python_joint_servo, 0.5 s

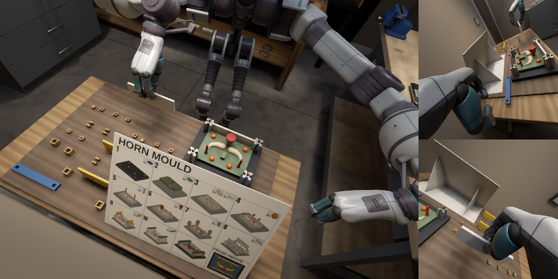R joints 144 66 -92 133 64 -88 79, 649 -252 987, 7 -2 -100, 97 -23 7, 2, tips 21 47 153, 33 70 154, 10 69 154. L joints 121 40 -66 54 114 -83 -61, 930 301 956, 3 -13 -99, -26 96 -13, 8, tips 24 -38 133, 26 -79 135, 9 -54 93. Torso joints 277. Base. Camera 1135 -41 1494, -57 1 -82, -16 98 13
right.servo_j([2.505, 1.153, -1.603, 2.324, 1.116, -1.539, 1.385])
right.gripper.move(0.002)
right.move_thumb(0.021, 0.047, 0.153)
right.move_index(0.033, 0.070, 0.154)
right.move_middle(0.010, 0.069, 0.154)
left.servo_j([2.113, 0.703, -1.158, 0.945, 1.994, -1.447, -1.068])
left.gripper.move(0.008)
left.move_thumb(0.024, -0.038, 0.133)
left.move_index(0.026, -0.079, 0.135)
left.move_middle(0.009, -0.054, 0.093)
torso.move(0.277)
base.move(0.000, 0.000, 0.000)

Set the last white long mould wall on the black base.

right.servo_j([2.498, 0.857, -1.624, 2.161, 1.097, -1.571, 1.517])
right.gripper.move(0.000)
right.move_thumb(0.024, 0.069, 0.145)
right.move_index(0.031, 0.059, 0.151)
right.move_middle(0.008, 0.059, 0.149)
left.servo_j([2.118, 0.704, -1.156, 0.948, 1.995, -1.449, -1.065])
left.move_thumb(0.024, -0.037, 0.133)
torso.move(0.275)
